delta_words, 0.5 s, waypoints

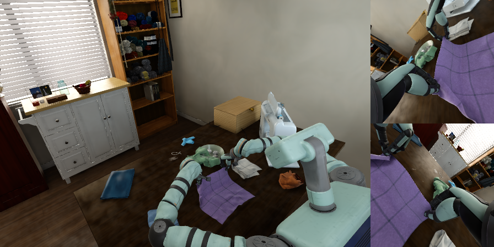R 157 757 868, -1 100 1, -70 -1 71, 0, tips 14 34 104, 18 45 104, 4 42 103. L 8 756 774, 1 100 1, -21 1 -98, 0, tips 11 -37 104, 19 -40 105, 3 -41 107. Base. Camera 845, -4 47 88, 100 8 0

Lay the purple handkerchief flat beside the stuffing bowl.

R left 19 down 37 away 31 tipnear 3 tipright 3 open 1t500503499i500496499m500500500 L left 20 down 37 away 30 tipnear 3 tipleft 1t503489495i498508496m501506496 B500500500
